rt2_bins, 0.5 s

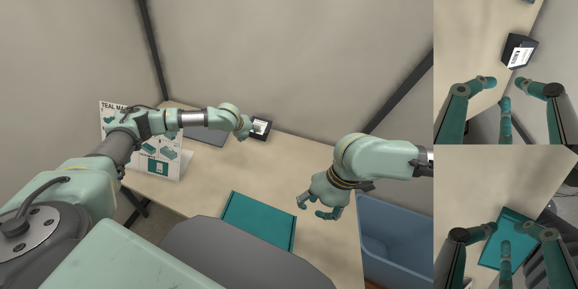R 405 -138 190, 0 0 -100, -100 8 0, 30, tips 0 -23 147, 20 12 147, -20 12 147. L 662 136 177, 67 -22 -70, 61 71 35, 34, tips 0 25 147, 22 -13 147, -21 -12 147. Base. Camera 99 34 676, 62 29 -73, 42 -91 0

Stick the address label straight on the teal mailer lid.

0 128 128 128 128 128 128 201 128 128 128 128 128 128 128 128 128 162 129 100 94 96 144 194 128 128 128 128 128 128 128 128 128 128 128 128
